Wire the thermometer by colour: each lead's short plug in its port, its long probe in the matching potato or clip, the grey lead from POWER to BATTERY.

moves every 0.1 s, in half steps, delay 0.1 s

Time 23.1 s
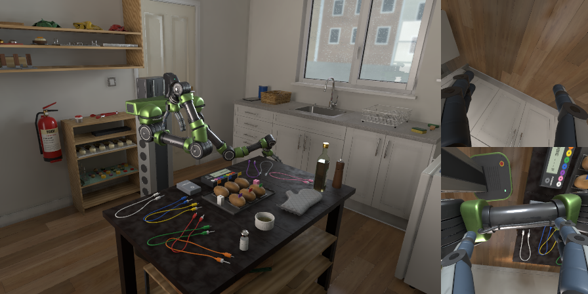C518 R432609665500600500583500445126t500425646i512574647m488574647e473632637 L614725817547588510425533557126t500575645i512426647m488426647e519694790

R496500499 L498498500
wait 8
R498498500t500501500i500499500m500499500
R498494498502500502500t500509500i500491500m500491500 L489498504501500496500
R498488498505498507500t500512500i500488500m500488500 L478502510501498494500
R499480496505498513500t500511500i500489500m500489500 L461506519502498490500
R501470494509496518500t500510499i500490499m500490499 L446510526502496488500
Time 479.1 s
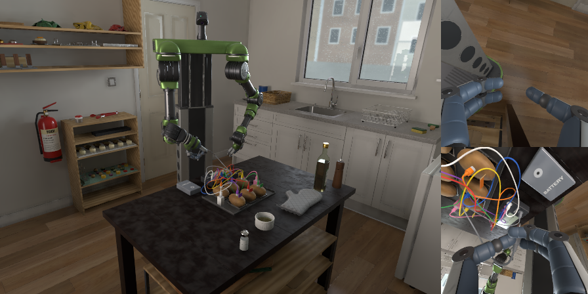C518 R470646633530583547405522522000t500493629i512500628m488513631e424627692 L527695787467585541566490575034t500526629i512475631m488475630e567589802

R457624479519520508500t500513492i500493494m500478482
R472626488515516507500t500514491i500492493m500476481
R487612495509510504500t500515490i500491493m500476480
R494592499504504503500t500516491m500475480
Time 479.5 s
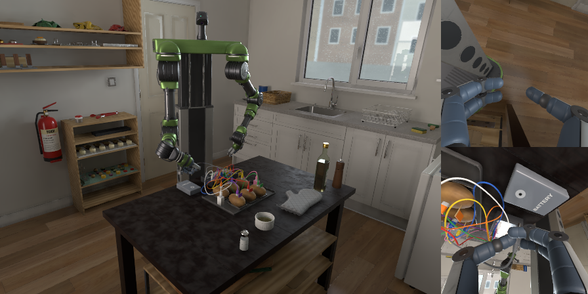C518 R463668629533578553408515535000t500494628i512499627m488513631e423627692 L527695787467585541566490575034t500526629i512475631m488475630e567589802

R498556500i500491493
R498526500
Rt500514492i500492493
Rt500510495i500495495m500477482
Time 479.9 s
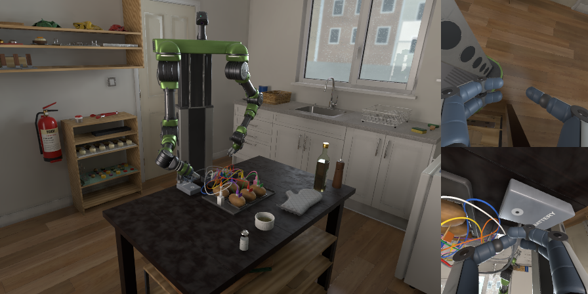C518 R463677629533578554408514536000t500494629i512499628m488514631e423627691 L527695787467585541566490575034t500526629i512475631m488475630e567589802

Rt500506498i500498497m500480484
Rt500504499i500500499m500482488
R498502500m500483488
R496508497
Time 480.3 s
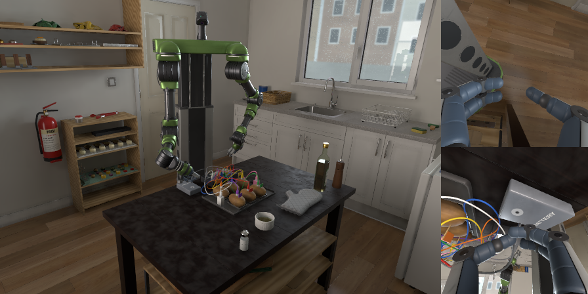C518 R463677629533578554408514536000t500494629i512500628m488513631e423627691 L527695787467585541566490575034t500526629i512475631m488475630e567589802

R493516493
R492520490
R490522488
R493516493
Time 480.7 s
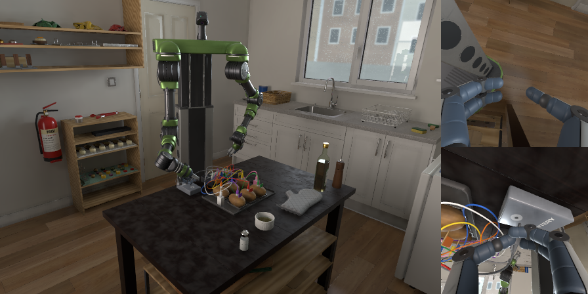C518 R462680628533578554408514536000t500493630i512500628m488513631e423627690 L527695787467585541566490575034t500526629i512475631m488475630e567589802

hold
hold
hold
R507500506503500495500
R516502510506500489500
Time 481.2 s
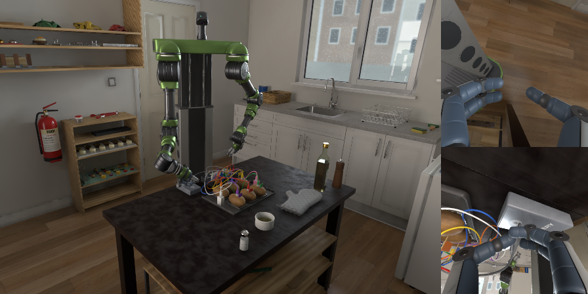C518 R461681627533578554408514536000t500493630i512500628m488513631e423627689 L527695787467585541566490575034t500526629i512475631m488475630e567589802

R516504511506500489500
R510506510504500493500
R505506507
R503506507
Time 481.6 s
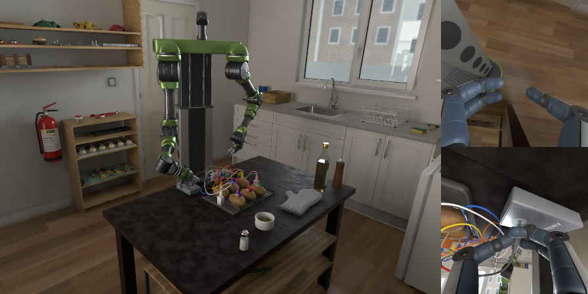C518 R464682629537574556409518536000t500493630i512500628m488513631e423627689 L527695787467585541566490575034t500526629i512475631m488475630e567589802

R501506506
R499506504
R498506502
R496506497t500506498i500498498
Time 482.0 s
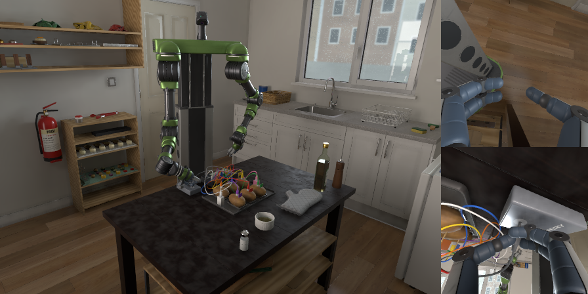C518 R464683630537574556409518536000t500493630i512500628m488513631e423627689 L527695787467585541566490575034t500526629i512475631m488475630e567589802

R493508496t500508496i500497497m500482487
R491508494t500510495i500495496m500480486
Rt500512493i500494495m500479484
Rt500514492i500493494m500478483
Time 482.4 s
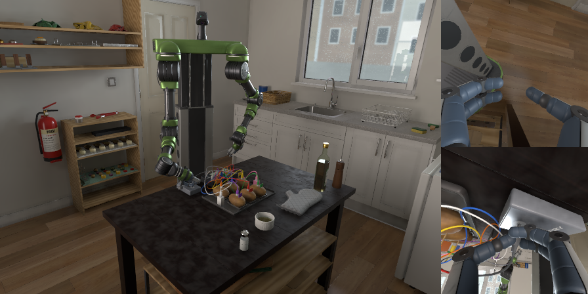C518 R464684629537574556409518537000t500494629i512500628m488513631e423627688 L527695787467585541566490575034t500526629i512475631m488475630e567589802

Rt500515490i500491493m500476482
hold
hold
R498508500t500516489m500475481
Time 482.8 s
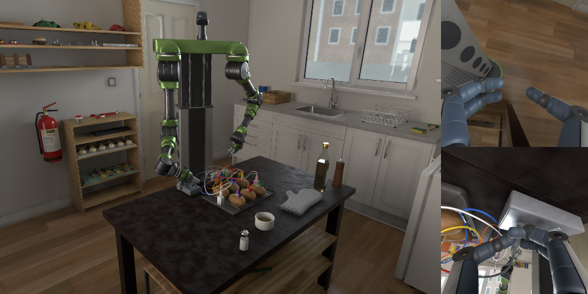C518 R463684629537574556409518536000t500494629i512499627m488513631e423627688 L527695787467585541566490575034t500526629i512475631m488475630e567589802

R498512500i500492493
R498516500m500475480
R498520502
R496522501
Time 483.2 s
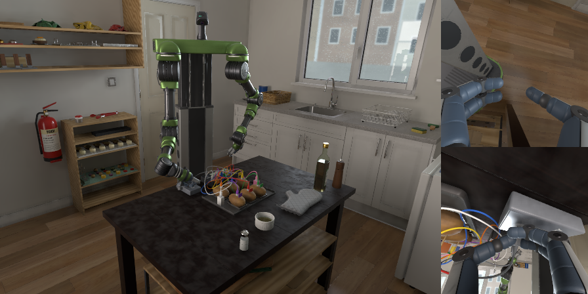C518 R463685629537574556409518536000t500494629i512499627m488514631e423627688 L527695787467585541566490575034t500526629i512475631m488475630e567589802

R496520501
R498516502
R498516502t500520483m500478488
hold
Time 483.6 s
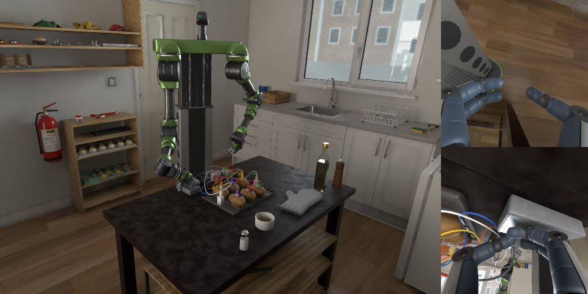C518 R463686629537574556409518536000t500494628i512498627m488513631e423627687 L527695787467585541566490575034t500526629i512475631m488475630e566589802

hold
hold
R498506502
R498500500t500515489i500494496m500483492
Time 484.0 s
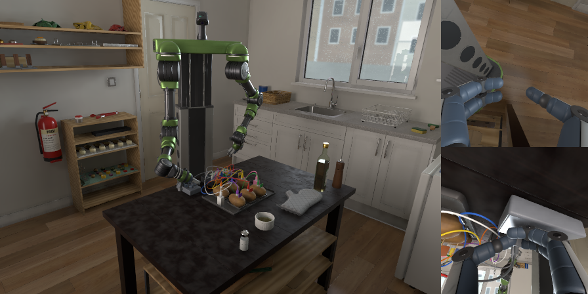C518 R463686629537574556409518536000t500494627i512498626m488514631e423627687 L527695787467585541566490575034t500526629i512475631m488475630e566589802

Rt500505497i500498499m500493498
Rt500499500i500501500m500500501
R498500502t500498500i500502500m500502500
Rt500497500i500503500m500503500
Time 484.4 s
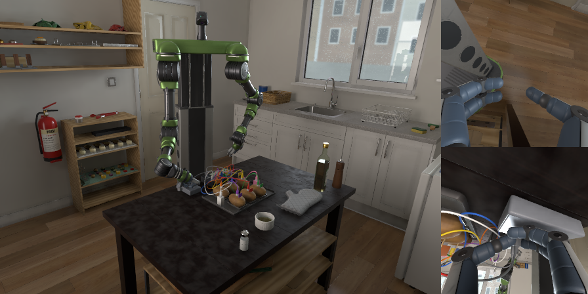C518 R463686629537574556409518536000t500493628i512499627m488515632e423627687 L527695787467585541566490575034t500526629i512475631m488475630e567589802

Rt500496500i500504500m500504499
Rt500490501i500515502m500508499
Ri500516503m500505499
Rt500493501i500516503m500501499
